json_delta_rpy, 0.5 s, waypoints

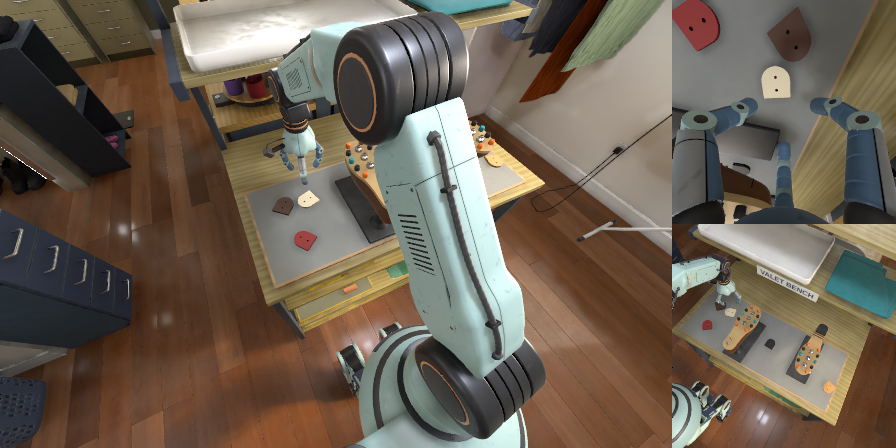R 558 51 135, 0 -1 -100, 96 -28 0, 68, tips 0 -42 147, 36 21 147, -37 21 147. Base. Camera 36 181 661, 49 -22 -84, -41 -91 0

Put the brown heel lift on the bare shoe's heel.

{"arm": {"position": {"x": -4.0, "y": 58.8, "z": -55.2}, "rotation": {"roll": -0.1, "pitch": 0.2, "yaw": 43.4}, "thumb": {"thumb_x": 0.0, "thumb_y": -0.1, "thumb_z": 0.0}, "index": {"index_x": 0.1, "index_y": 0.0, "index_z": -0.1}, "middle": {"middle_x": -0.1, "middle_y": 0.0, "middle_z": -0.1}}, "base": {"forward": 0.2, "left": 0.0, "turn_left": 0.0}}
